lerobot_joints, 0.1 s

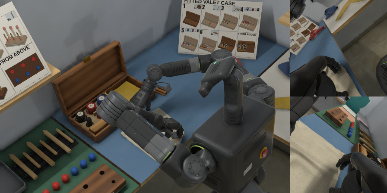R joints 85 30 -87 81 107 -57 -45, 522 -39 35, 0 2 -100, 4 100 2, 55, tips 15 11 124, 23 82 125, 6 82 125, -10 40 66, -21 40 60. L joints 126 11 -140 121 113 -2 -13, 325 -27 32, 0 -1 -100, 4 100 -1, 56, tips 15 -11 124, 24 -82 125, 6 -83 125, -10 -40 66, -21 -39 59. Torso joints 231. Base. Camera -484 926 1496, 51 -51 -69, -73 -68 -5
{"right_j1.pos": 84.7, "right_j2.pos": 30.1, "right_j3.pos": -86.8, "right_j4.pos": 81.3, "right_j5.pos": 106.9, "right_j6.pos": -56.9, "right_j7.pos": -45.2, "right_grip.pos": 58, "right_thumb_x.pos": 15.0, "right_thumb_y.pos": 11.5, "right_thumb_z.pos": 124.3, "right_index_x.pos": 23.5, "right_index_y.pos": 81.7, "right_index_z.pos": 125.2, "right_middle_x.pos": 6.2, "right_middle_y.pos": 82.0, "right_middle_z.pos": 125.2, "right_ring_x.pos": -9.6, "right_ring_y.pos": 40.5, "right_ring_z.pos": 65.7, "right_little_x.pos": -21.5, "right_little_y.pos": 39.5, "right_little_z.pos": 59.5, "left_j1.pos": 126.3, "left_j2.pos": 11.3, "left_j3.pos": -140.5, "left_j4.pos": 121.3, "left_j5.pos": 112.8, "left_j6.pos": -1.8, "left_j7.pos": -13.4, "left_grip.pos": 58, "left_thumb_x.pos": 15.2, "left_thumb_y.pos": -11.2, "left_thumb_z.pos": 124.4, "left_index_x.pos": 23.9, "left_index_y.pos": -81.9, "left_index_z.pos": 125.1, "left_middle_x.pos": 6.4, "left_middle_y.pos": -82.6, "left_middle_z.pos": 125.2, "left_ring_x.pos": -9.9, "left_ring_y.pos": -40.1, "left_ring_z.pos": 66.0, "left_little_x.pos": -21.1, "left_little_y.pos": -39.0, "left_little_z.pos": 59.5, "t1.pos": 230.9, "forward.pos": 0.0, "left.pos": 0.0, "turn_left.pos": 0.0}

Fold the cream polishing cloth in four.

{"right_j1.pos": 83.5, "right_j2.pos": 29.6, "right_j3.pos": -86.9, "right_j4.pos": 80.7, "right_j5.pos": 106.2, "right_j6.pos": -56.0, "right_j7.pos": -45.8, "right_grip.pos": 58, "right_thumb_x.pos": 14.8, "right_thumb_y.pos": 11.8, "right_thumb_z.pos": 124.3, "right_index_x.pos": 23.4, "right_index_y.pos": 81.4, "right_index_z.pos": 125.2, "right_middle_x.pos": 6.2, "right_middle_y.pos": 81.5, "right_middle_z.pos": 125.5, "right_ring_x.pos": -9.6, "right_ring_y.pos": 40.5, "right_ring_z.pos": 65.4, "right_little_x.pos": -21.4, "right_little_y.pos": 39.6, "right_little_z.pos": 58.9, "left_j1.pos": 125.7, "left_j2.pos": 9.4, "left_j3.pos": -142.6, "left_j4.pos": 120.7, "left_j5.pos": 112.3, "left_j6.pos": 0.9, "left_j7.pos": -13.2, "left_grip.pos": 59, "left_thumb_x.pos": 15.3, "left_thumb_y.pos": -10.8, "left_thumb_z.pos": 124.3, "left_index_x.pos": 23.8, "left_index_y.pos": -81.5, "left_index_z.pos": 125.1, "left_middle_x.pos": 6.4, "left_middle_y.pos": -82.6, "left_middle_z.pos": 125.2, "left_ring_x.pos": -9.9, "left_ring_y.pos": -40.4, "left_ring_z.pos": 65.1, "left_little_x.pos": -20.8, "left_little_y.pos": -38.9, "left_little_z.pos": 59.5, "t1.pos": 230.9, "forward.pos": -0.1, "left.pos": 0.0, "turn_left.pos": 0.0}
